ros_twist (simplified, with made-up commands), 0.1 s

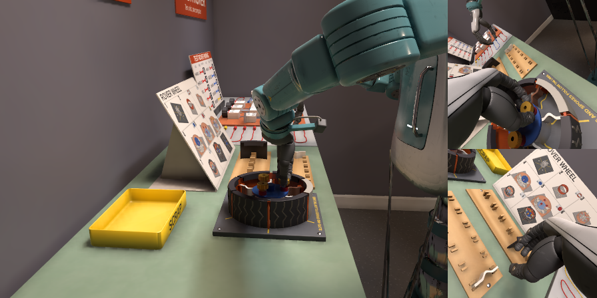R 381 -374 109, 0 0 -100, 94 34 0, 24, tips 15 27 124, 24 66 125, 6 66 125. L 403 53 79, 0 1 -100, 6 100 1, 17, tips 16 -32 124, 23 -64 125, 6 -63 125. Base. Camera 421 888 387, 13 -95 -27, -99 -13 -2

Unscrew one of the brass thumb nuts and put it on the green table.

right_twist: {linear: {x: 0.000, y: 0.000, z: 0.000}, angular: {x: 0.00, y: 0.00, z: 0.00}}
right_gripper: {position: 0.024}
right_thumb: {thumb_x: 0.000, thumb_y: 0.000, thumb_z: 0.000}
right_index: {index_x: 0.000, index_y: 0.000, index_z: 0.000}
right_middle: {middle_x: 0.000, middle_y: 0.000, middle_z: 0.000}
left_twist: {linear: {x: 0.000, y: 0.000, z: 0.000}, angular: {x: 0.04, y: 0.00, z: 1.05}}
left_gripper: {position: 0.002}
left_thumb: {thumb_x: 0.000, thumb_y: 0.000, thumb_z: 0.000}
left_index: {index_x: 0.000, index_y: 0.000, index_z: 0.000}
left_middle: {middle_x: 0.000, middle_y: 0.000, middle_z: 0.000}
cmd_vel: {linear: {x: 0.000, y: 0.000}, angular: {z: 0.00}}
